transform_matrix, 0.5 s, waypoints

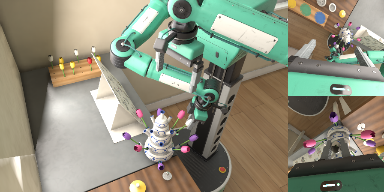R 322 124 1002, 17 -18 -97, 69 72 -2, 24. L 540 181 1419, 1 -1 -100, 0 -100 1, 110. Base. Camera 980 517 1862, -50 -52 -69, -73 68 2
right matrix: -0.702 0.692 0.167 0.322 0.668 0.721 -0.182 0.124 -0.246 -0.016 -0.969 1.002; gripper: 0.024
left matrix: 1.000 -0.001 0.006 0.540 -0.001 -1.000 -0.008 0.181 0.006 0.008 -1.000 1.419; gripper: 0.110
base: 0.000 0.000 0.000

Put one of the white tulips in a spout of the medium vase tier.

right matrix: -0.701 0.693 0.167 0.324 0.669 0.720 -0.183 0.124 -0.247 -0.016 -0.969 1.001; gripper: 0.042
left matrix: 1.000 -0.001 0.007 0.541 -0.001 -1.000 -0.006 0.180 0.007 0.006 -1.000 1.419
